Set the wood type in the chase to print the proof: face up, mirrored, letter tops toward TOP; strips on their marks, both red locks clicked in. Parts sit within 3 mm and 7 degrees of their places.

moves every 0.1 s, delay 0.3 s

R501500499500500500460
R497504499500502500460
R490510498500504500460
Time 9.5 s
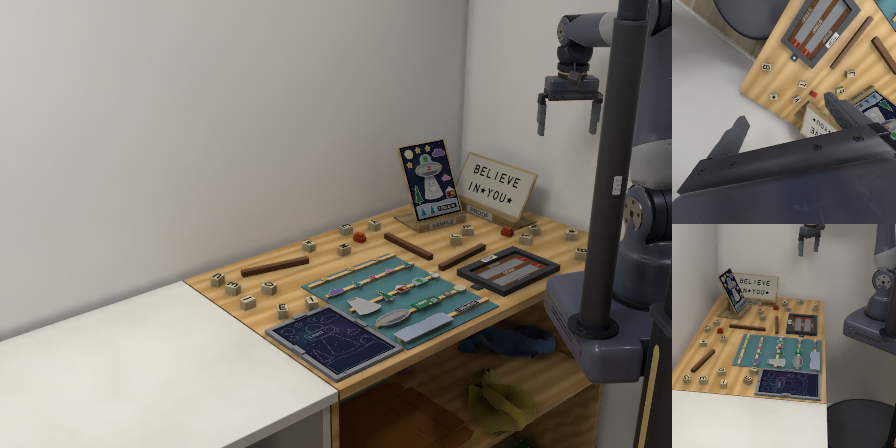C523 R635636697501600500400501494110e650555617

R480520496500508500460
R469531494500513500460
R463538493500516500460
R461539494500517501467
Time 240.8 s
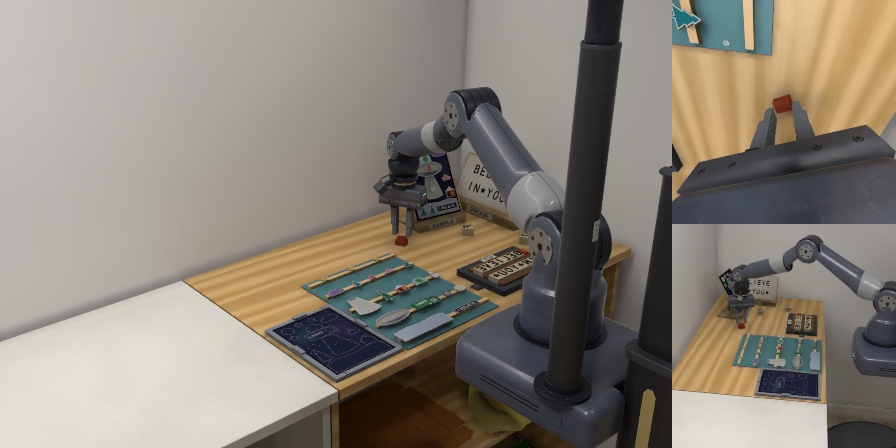C523 R543706713500600500412500547026e570609642

R500500500
R500498500
hold
R501498499
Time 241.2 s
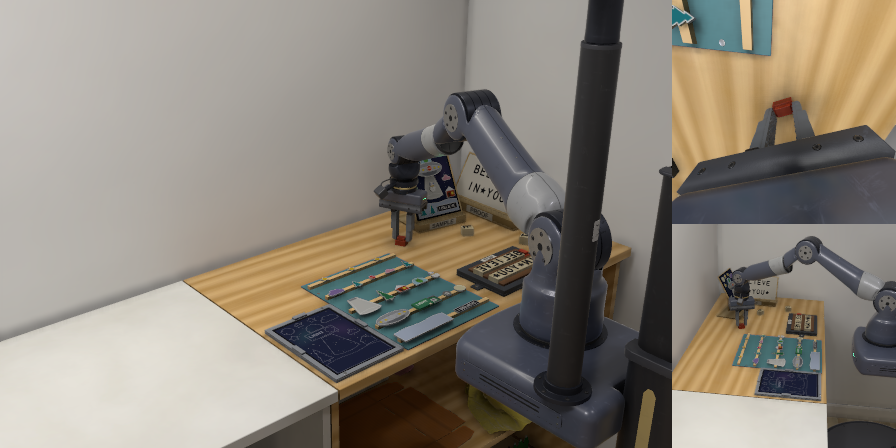C523 R543708712500600500412500547026e570610643

hold
hold
R500499499500500500486
hold
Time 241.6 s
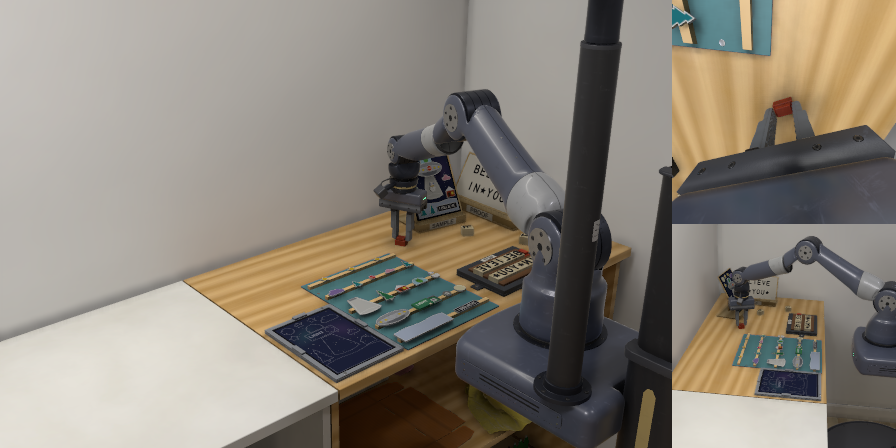C523 R543708712500600500412500547026e570610643

hold
hold
hold
hold
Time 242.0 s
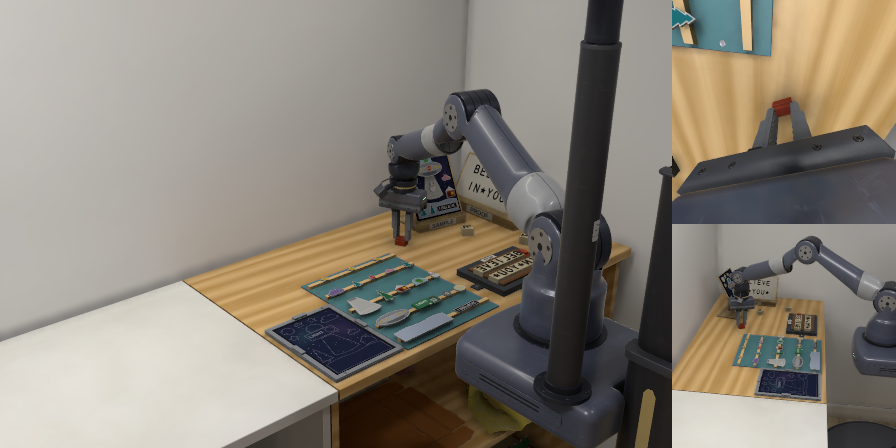C523 R543708712500600500412500547021e570610643

R501489500
R503478499
R513468494499502499500
R525465489498504499500
R541474483498506498500
R551490478497507497500
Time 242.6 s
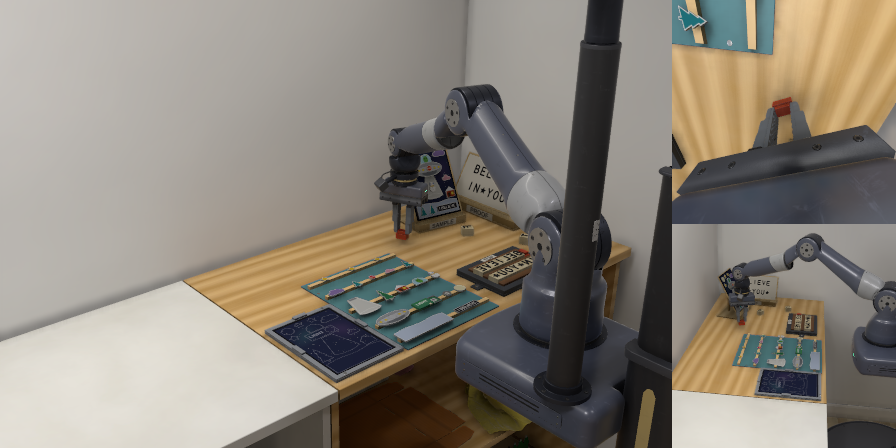C523 R544702712500600500412500547020e571607642

R556499476497508497500
R556500476497508497500
R556499476497508497500
R556499476497508497500
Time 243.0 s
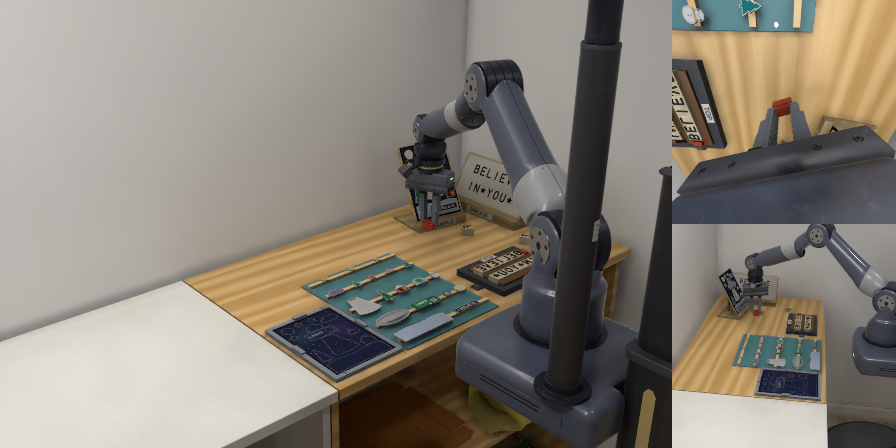C523 R562693704503600496417504555020e579594637

R556499476497508496500
R555499477498507496500
R555499476498507496500
R555499476498508496500
